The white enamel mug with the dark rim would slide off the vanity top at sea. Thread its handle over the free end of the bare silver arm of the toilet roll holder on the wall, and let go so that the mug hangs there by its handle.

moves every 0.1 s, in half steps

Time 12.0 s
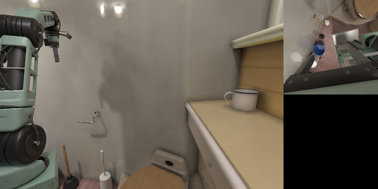C513 R374489450500600500555500416110e395466376

hold
R499496498
R499486498e500486500
R500472500e500472500
R498458501e500458500
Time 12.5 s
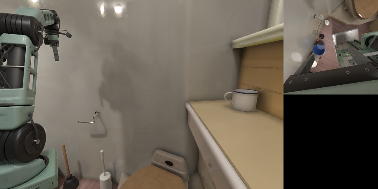C513 R374487450500600500555500416110e395464376

R498448501e500456504
R497442499e498454505
R500444500e500454504
R499450498e500454500
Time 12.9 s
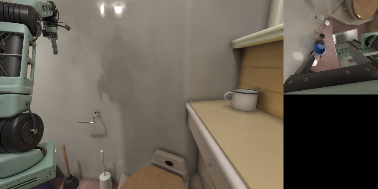C513 R374476450500600500555500416110e395455377

R500452500e500454500
R497454499e500454500
R497454499e500454500
R499454498e500454500
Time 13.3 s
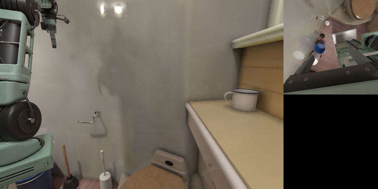C513 R374467450500600500555500416110e395446377

R500456500e499454498
R500456500e499454498
R498456501e500454500
R497452499e502454499
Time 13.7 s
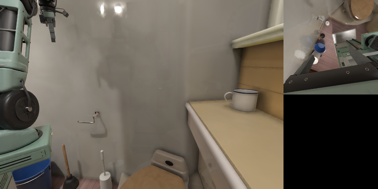C513 R374458450500600500555500416110e395437377

R499456498e501452497
R499468498e503452492
R499484498e501468493
hold
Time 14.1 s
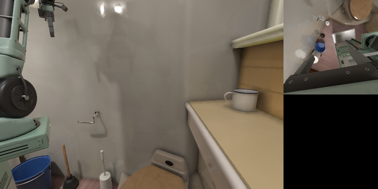C513 R374452450500600500555500416110e395428376

hold
hold
hold
R510500498
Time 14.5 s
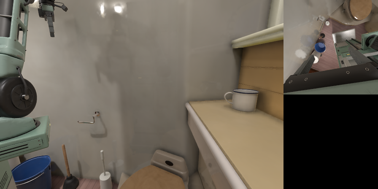C513 R374452450500600500555500416110e395428375

R526504494501502497500
R549510489500504496500
R571514483500506494500
R592520476501508493500
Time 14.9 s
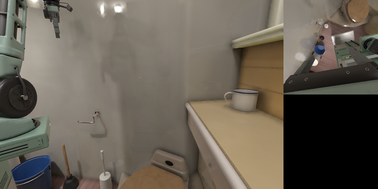C513 R383454448502600500553499415110e397427371

R607524472501508491500
R617528469503510490500
R617528469502510488500
R614528467502510488500
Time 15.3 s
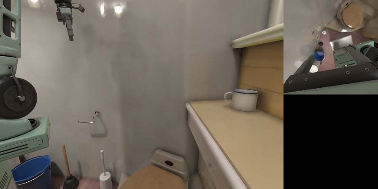C513 R407460442509600501547497412110e401424360

R616528467502508488500
R616528467503508490500
R613528466503510490500
R615530465503510490500
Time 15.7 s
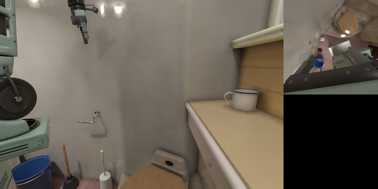C513 R430466436515599502541495409110e402423354

R614530463504510490500
R614530461504508490500
R612530462504508490500
R612532462504508488500
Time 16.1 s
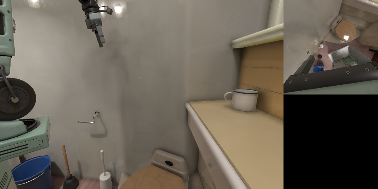C513 R453472429522598504535496406110e403422350

R612532462504510488500
R611532460504510490500
R611532460504508490491
R612532457504508490500
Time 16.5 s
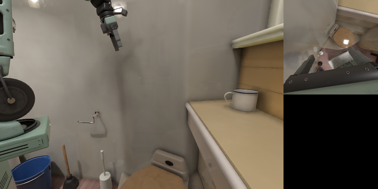C513 R472478422528596505530496405110e406422350

R610532458504508490484
R610532458504508490500
R608532457504508488492
R610532456504508488500
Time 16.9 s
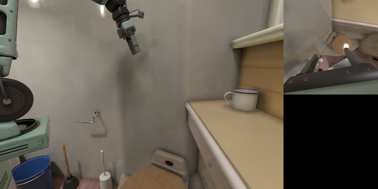C513 R497486413536593506524497403086e411423354

R609532454504508488493
R611532454506508487500
R606532453505508485493
R607534451505508485500
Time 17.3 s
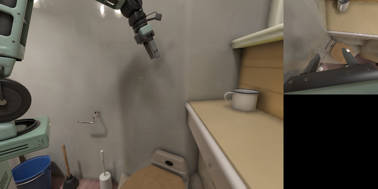C513 R519493404543590506518498402072e419425358

R606534453505508485492
R607532451507508484500
R607532451507508484493
R607532449507508484500
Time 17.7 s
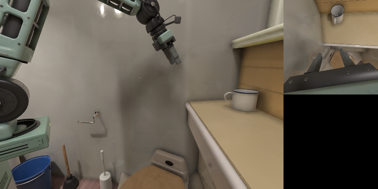C513 R540500395552585507513501401057e430429362

R607534451504508483492
R607536451506508483500
R606536451506508483496
R604534452508508482500
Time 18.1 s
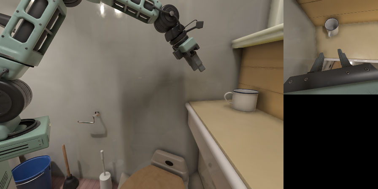C513 R562507385561579507508503400045e444436363

R604534452508508482500
R606536453508508482500
R607536455508506482500
R607536460508504482500
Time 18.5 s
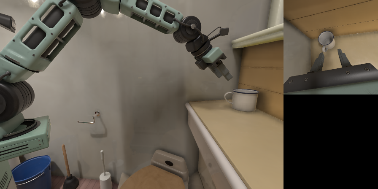C513 R580514377569572508504507400045e459445361

R605534460510504481500
R594530471510504481500
R582526478509504484500
R556518490506502487500
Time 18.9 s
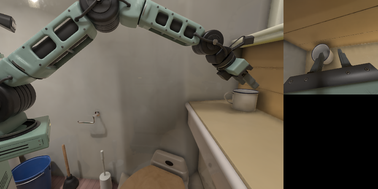C513 R601521370578562510502513401045e473458356

R537510496504500490500
R517502500
R504500500501500497500
hold
